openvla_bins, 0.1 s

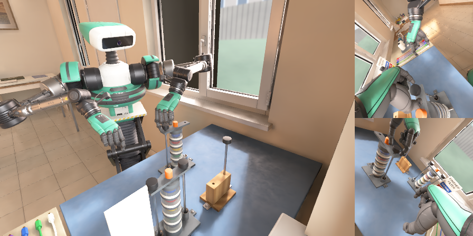R -244 108 690, 5 92 39, 89 14 -44, 49, tips 15 3 124, 15 90 125, 6 44 75, -10 40 66, -22 39 59. L -50 29 744, 3 91 41, 64 -33 69, 27, tips 15 -18 124, 15 -76 126, 6 -43 72, -10 -41 64, -22 -40 56. Base. Camera 583, -5 -91 -41

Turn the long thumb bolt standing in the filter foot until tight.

128 128 128 128 128 128 129 128 128 128 128 128 128 128 128 128 128 128 128 128 128 128 128 128 128 127 98 114 71 128 128 128 128 128 128 128 128 128 128 128 129 128 128 128 128 128 128
